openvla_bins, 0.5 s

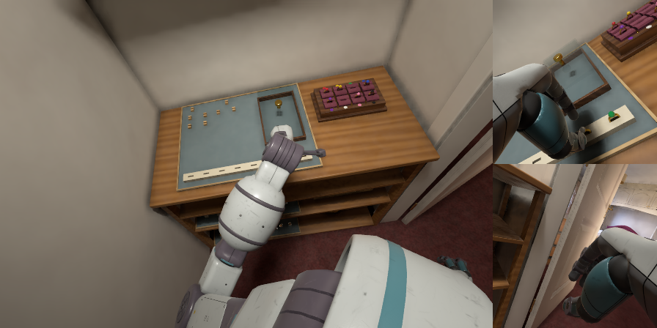R 629 342 828, 32 -5 95, 47 -86 -20, 30, tips 21 33 154, 30 83 155, 6 83 154. L 135 -39 874, 18 42 89, 12 89 -44, 12, tips 21 -35 153, 23 -81 155, 9 -54 93. Base. Camera 1604, -18 -52 -83

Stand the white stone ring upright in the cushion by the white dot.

128 128 128 128 128 128 64 128 128 128 128 128 128 128 128 128 130 135 142 128 128 128 25 128 128 128 128 128 128 128 128 128 128 128 128
